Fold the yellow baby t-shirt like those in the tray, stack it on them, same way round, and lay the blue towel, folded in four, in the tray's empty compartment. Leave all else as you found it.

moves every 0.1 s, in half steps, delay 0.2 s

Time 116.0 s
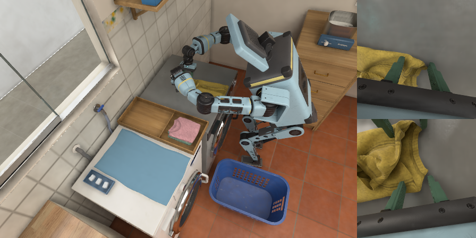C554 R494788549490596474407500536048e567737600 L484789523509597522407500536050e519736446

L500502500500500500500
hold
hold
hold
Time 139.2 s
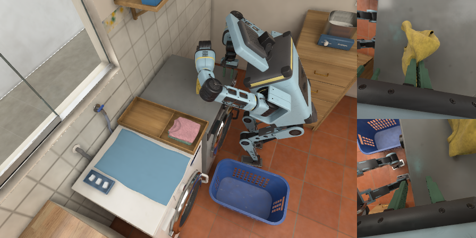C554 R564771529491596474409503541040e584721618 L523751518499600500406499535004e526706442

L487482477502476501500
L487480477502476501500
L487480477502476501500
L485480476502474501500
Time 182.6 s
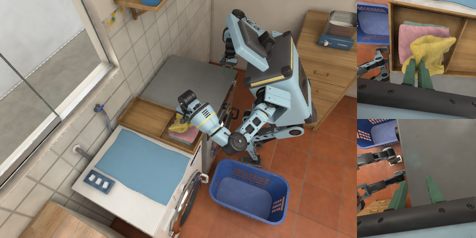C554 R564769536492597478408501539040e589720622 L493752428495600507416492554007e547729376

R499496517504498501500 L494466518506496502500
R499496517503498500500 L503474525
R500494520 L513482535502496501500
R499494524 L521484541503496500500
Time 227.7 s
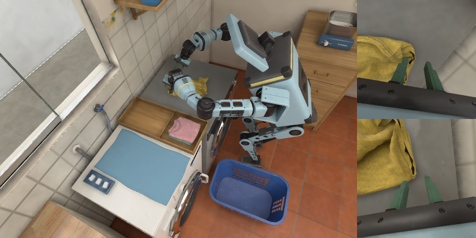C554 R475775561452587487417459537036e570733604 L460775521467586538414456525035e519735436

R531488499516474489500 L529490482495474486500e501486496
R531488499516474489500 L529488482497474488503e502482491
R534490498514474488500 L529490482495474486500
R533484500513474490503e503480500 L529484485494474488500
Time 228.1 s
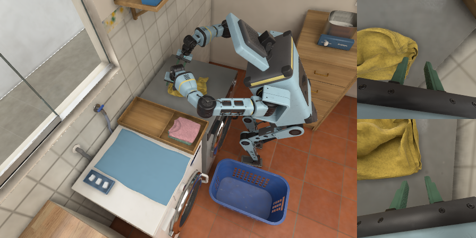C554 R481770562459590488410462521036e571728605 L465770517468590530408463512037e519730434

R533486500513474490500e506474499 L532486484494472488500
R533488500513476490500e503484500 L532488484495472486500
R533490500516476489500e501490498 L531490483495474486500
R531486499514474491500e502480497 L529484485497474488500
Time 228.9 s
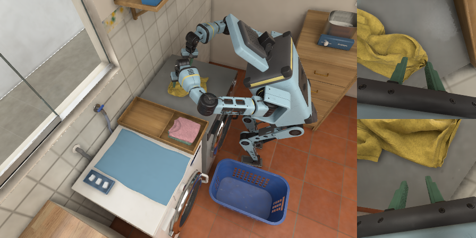C554 R495764561477597496405477477039e572722605 L478764510477596513405481475038e521723433

R532488501516474489500 L532486484494474488500
R533486500513474490503 L532486484497474488500
R536490492509474492500 L537492488499472489500
R540496488503472492500 L541496489499470492500
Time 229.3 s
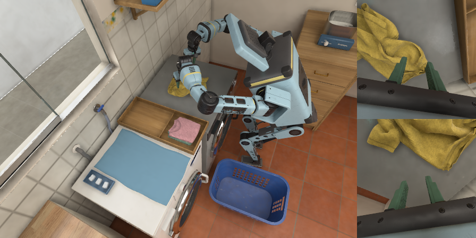C554 R503761561486599503412489455042e573717604 L486761506485599505412489455041e521719432

R541498486499472494500 L543498490499470494500
R541498486499472494500 L541496489501472496500
R541496483500470493500 L543496490502472494500
R541496483500470493500 L543496490500470493503
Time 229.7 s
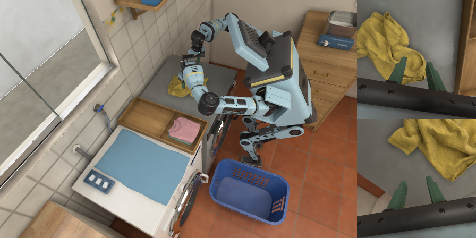C554 R511760558489599502421492439042e575717606 L494760504489599502422492438041e522719430

R541498483499472494500 L542498492500470493500
R542498484499472494503 L542498492499472494500e504492488
R541496486502470494500 L543496490499472494500e507486485
R539496485502470494500 L543496490500470493500
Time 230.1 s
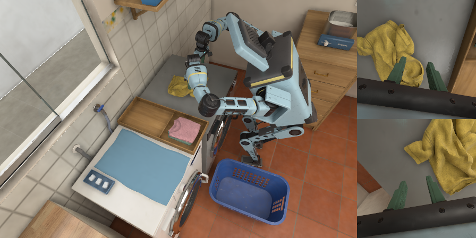C554 R520760554493600500437496423042e576717608 L503760501493600501437496422044e522718427

R541496483499472494500 L543496490500470493500
R542498484499472494500e506494505 L542498492500472493500
R542498484500470493500 L543498493501472496500
R538496486500472493500 L542496492501472496500
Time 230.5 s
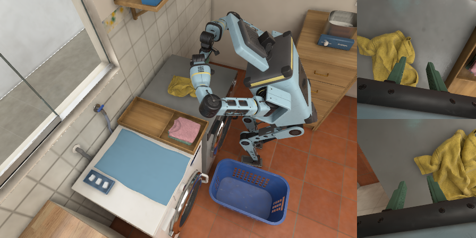C554 R530759550497600500458499409045e578717610 L514759499497600500459499409044e524715424

R522498491500484497500 L525496494501482496500
R507500498
hold
hold
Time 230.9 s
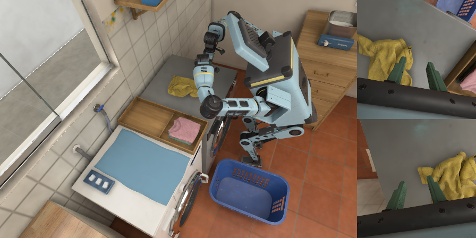C554 R535758548499600500470500405045e579717611 L520758498500600500471500404044e524715422

R493530500 L498528509500502500497
R487560497 L497556518500500500495
R483572499 L494568521500500500500e489526517
R483570499 L495564519500500500497e491526516
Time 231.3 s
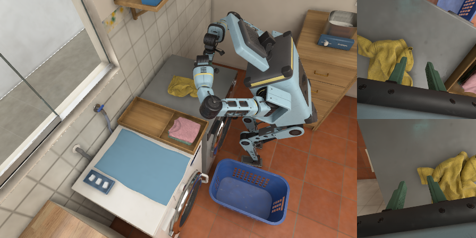C554 R534765548500600500470500405045e578720611 L519764500500600500471500404039e523718424

R484570498 L498564519e491526518
R487564497500498500500 L497560518
R491538498 L496536512
R497514500500500500500
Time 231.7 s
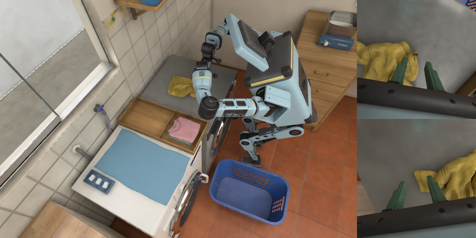C554 R530780548500600500470500405045e575728610 L518778504500600500471500404036e521723427

R500500500
hold
R498502499 L498502499
R497512500 L496512499
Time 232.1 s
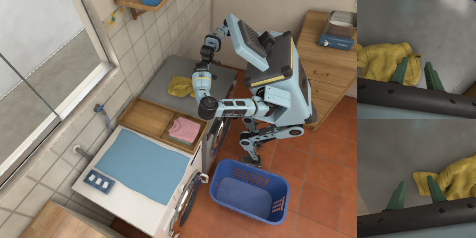C554 R530782548500600500470500405045e575729610 L518780504500600500471500404036e521724428

R497524500 L493524500500500500497
R496530502 L492530501
R496530502 L493530500
R497522500 L496520499
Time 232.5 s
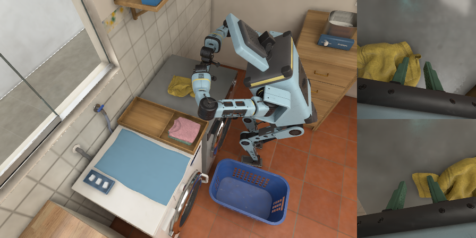C554 R529785548500600500470500405045e575730610 L517783504500600500471500404033e520726428

R500512500 L497512500
R500508500 L500508500
R500508500e500498500 L502508501
Re502492501
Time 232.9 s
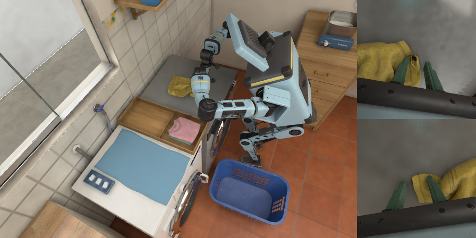C554 R529789548500600500470500405045e574733610 L516787504500600500471500404033e520728428

hold
hold
hold
R500504500501500498491 L500500500500500500494
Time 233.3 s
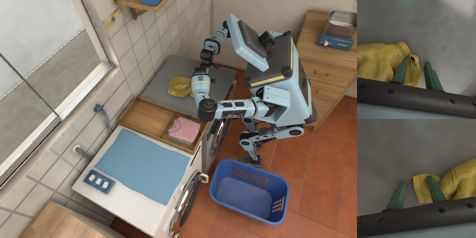C554 R529789548499600500470500405044e575732610 L516788505500600500471500404033e520729428

hold
L498500499
hold
R502504501500500500491 L500500500500500500493
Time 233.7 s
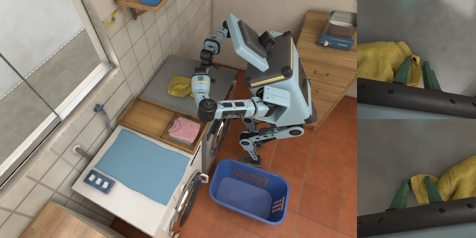C554 R529789548500600500470500405036e574732610 L516788504500600500471500404027e520729428

L500500500
hold
R500504500
R500504500501500498490 L498500499500500500490
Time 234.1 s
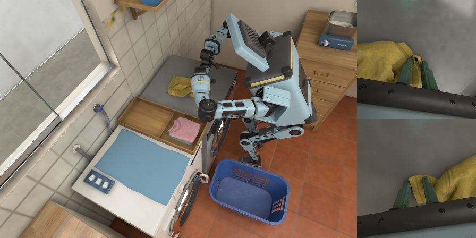C554 R529789548499600499470499405027e575732610 L516788504500600500471500404020e520729428

L498500499500500500490
L500500500500500500503
hold
R500504500501500498492 L500502500500500500493
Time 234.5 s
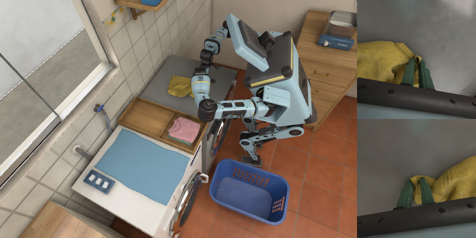C554 R529789548500600500470499405017e574732610 L516788504500600500471500404013e520729428

L498502499500500500493
hold
L500500500500500500504
R502506501500500500495 L500500500500500500495
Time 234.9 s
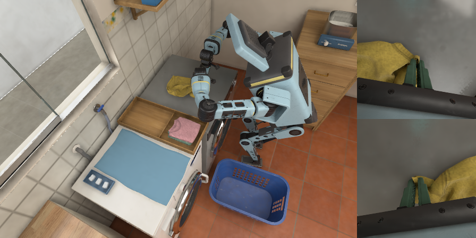C554 R529789548500600500470500404008e574732610 L516788504500600500471500404005e520729428

hold
R500504500
hold
hold
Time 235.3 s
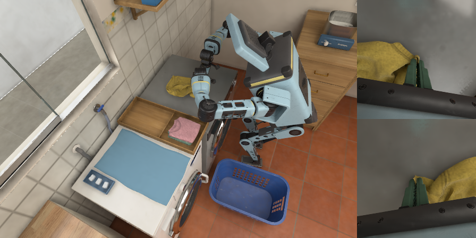C554 R529789548500600500470500404004e574732610 L516788504500600500471500404004e520729427

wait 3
R505484506 L499482494
R509462512 L500464487
R510450513 L499454484
R513450513 L499456484e507474488
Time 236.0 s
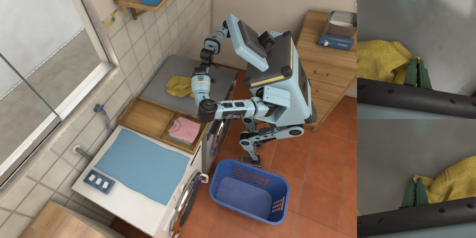C554 R530785549500600500470500405004e575730611 L516784503500600500471500404004e520727426

R510448513 L499456484e507472490
R510454513 L500460487
R505470506 L499474492
hold
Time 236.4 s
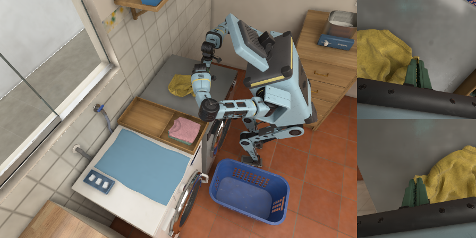C554 R532776551500600500470500404004e578726613 L516776500500600500471500404004e522723424

R499500502 L500500500
hold
hold
hold
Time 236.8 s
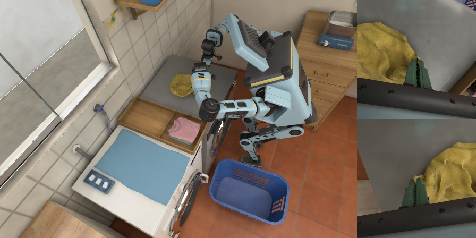C554 R532773552500600500470500404004e578724613 L516773499500600500471500404004e522722423

R496478512497500508500 L489478491506502505500
R491456526493500515500 L478456483513502510500
R490446530493500520500 L475446481517500511500
R490448530494498518500 L475446481517500511500
R489446531494498518500 L473446479516502512500
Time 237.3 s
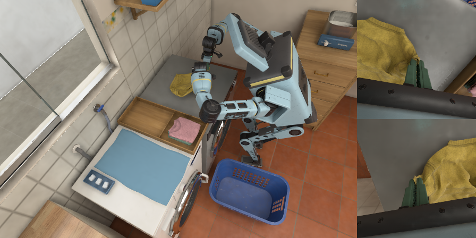C554 R531767556492600497471495405004e584722618 L513767497495600507470505405004e524720416

R487446530494500518500 L472446481516502512500e518488461
R476444525494498521500 L466442492515502514500e515482474
R463440519497498523500 L458440503514502518500e511482486
R455440519499498524500 L454440508514502521500
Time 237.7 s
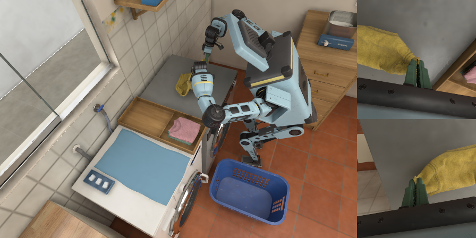C554 R529755562479597492473486405004e590720623 L507755493487597519468514406004e527717408

R455438519499496524500 L454438508514502521500
R458436518499496524500e510480500 L454436508514502521500
R458438518499498524500e510480500 L454436508513502520500
R458438518501498526500 L454438508514502518500
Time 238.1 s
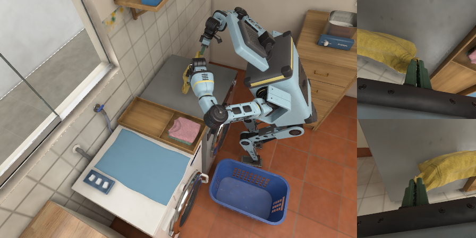C554 R521743566464593491477482404004e592717623 L498744494475593528465518408004e529715407

R457440517499498524500 L456438509515504519500
R455446516500498523500 L454446510513504520500
R453452515501496521500 L452452514511502519500
R452456514503496520500 L451458515509502517500e500490510
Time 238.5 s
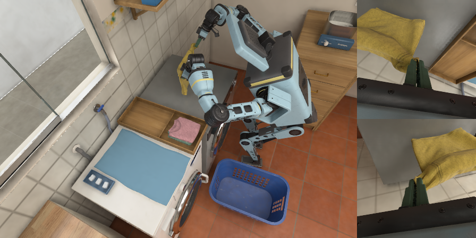C554 R510728571446584490483477404004e593713622 L487728496461583539459523412004e529712408

R451458515503498520500 L451458515509502517500e500486513
R451458515501498518500 L453458515509504517500
R452458514501498518500 L453456515508504519500
R452458514503496520500 L452456514509502517500
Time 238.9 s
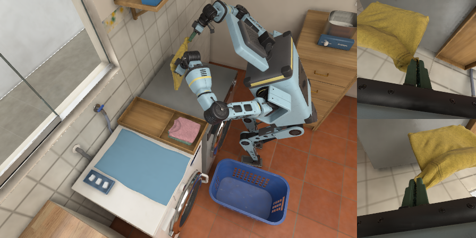C554 R501720574436576490488477403004e591712621 L478720499453576545455523414004e529710410

R452456514503496520500 L452458514509502517500
R452456514503498520500 L452458514509502517500
R455458513501498518500 L456460514508502516500
R473474509500498513500 L474474508506502509500
